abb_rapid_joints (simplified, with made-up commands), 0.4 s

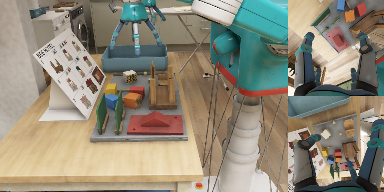R joints 121 68 -93 110 -62 85 129, 414 -209 283, 6 -1 -100, -41 91 -3, 95, tips 0 -56 123, 96 0 109, 0 53 123, -96 0 109. L joints 107 53 -74 87 -69 101 -31, 480 176 296, 0 0 -100, 0 -100 0, 126, tips 0 73 123, 73 0 123, 0 -73 123, -73 0 123. Torso joints 389. Base. Camera 515 966 515, -6 -89 -45, -100 9 -4
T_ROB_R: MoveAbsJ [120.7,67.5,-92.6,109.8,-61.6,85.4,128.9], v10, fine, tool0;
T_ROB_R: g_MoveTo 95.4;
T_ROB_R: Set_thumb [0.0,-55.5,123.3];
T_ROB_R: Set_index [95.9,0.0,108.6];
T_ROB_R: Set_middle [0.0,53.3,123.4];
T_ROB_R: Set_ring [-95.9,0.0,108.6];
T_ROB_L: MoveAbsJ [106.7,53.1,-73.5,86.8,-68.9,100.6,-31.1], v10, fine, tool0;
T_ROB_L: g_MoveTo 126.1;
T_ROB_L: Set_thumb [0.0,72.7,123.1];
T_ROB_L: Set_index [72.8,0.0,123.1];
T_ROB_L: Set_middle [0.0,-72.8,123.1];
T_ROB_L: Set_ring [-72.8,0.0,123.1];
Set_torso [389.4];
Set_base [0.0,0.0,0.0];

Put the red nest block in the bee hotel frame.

T_ROB_R: MoveAbsJ [113.5,51.5,-92.0,105.4,-71.3,74.1,112.9], v400, fine, tool0;
T_ROB_R: g_MoveTo 74.7;
T_ROB_R: Set_thumb [0.0,-44.2,123.3];
T_ROB_R: Set_index [95.3,0.0,109.3];
T_ROB_R: Set_middle [0.0,41.4,123.4];
T_ROB_R: Set_ring [-95.3,0.0,109.3];
T_ROB_L: MoveAbsJ [104.6,54.2,-74.6,74.9,-73.0,102.4,-44.9], v200, fine, tool0;
Set_torso [390.3];
